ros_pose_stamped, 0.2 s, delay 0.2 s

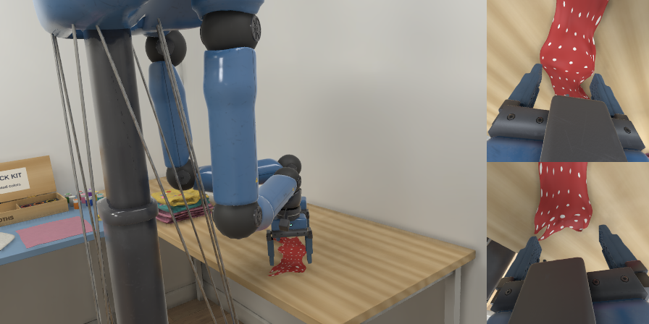R 296 -31 843, 0 0 -100, 89 -46 0, 93. L 391 108 843, 0 1 -100, -82 57 0, 77. Base. Camera -304 -1041 1368, 42 89 -20, 89 -44 -7
right_pose: {position: {x: 0.2964, y: -0.0314, z: 0.8425}, orientation: {x: -0.854, y: -0.520, z: 0.001, w: 0.001}}
right_gripper: {position: 0.0926}
left_pose: {position: {x: 0.3910, y: 0.1080, z: 0.8433}, orientation: {x: -0.462, y: 0.887, z: 0.003, w: 0.001}}
left_gripper: {position: 0.0774}
base: {forward: 0.0000, left: 0.0000, turn_left: 0.000}

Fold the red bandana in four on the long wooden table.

right_pose: {position: {x: 0.3233, y: 0.0119, z: 0.8487}, orientation: {x: -0.871, y: -0.492, z: 0.005, w: -0.002}}
right_gripper: {position: 0.0502}
left_pose: {position: {x: 0.4000, y: 0.1320, z: 0.8487}, orientation: {x: -0.458, y: 0.889, z: 0.003, w: 0.001}}
left_gripper: {position: 0.0264}
